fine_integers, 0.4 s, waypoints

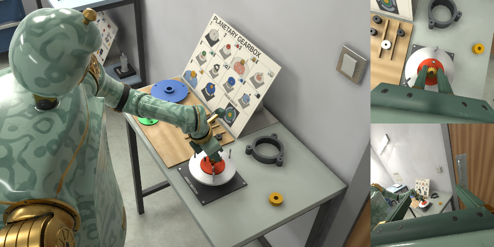R 414 -332 1318, 39 92 -7, 92 -39 -6, 110. L 411 277 908, 36 18 -92, 43 -90 -1, 25. Base. Camera 256 -589 1867, 5 73 -69, 100 -7 0
41432,-33174,131804,-15753,-9800,-14133,11000,41123,27708,90791,-29112,-6474,-6010,2503,0,0,0

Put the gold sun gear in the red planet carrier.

41402,-33161,131819,-15752,-9804,-14137,11000,41102,27678,90049,-29114,-6469,-6017,1214,4,6,-1
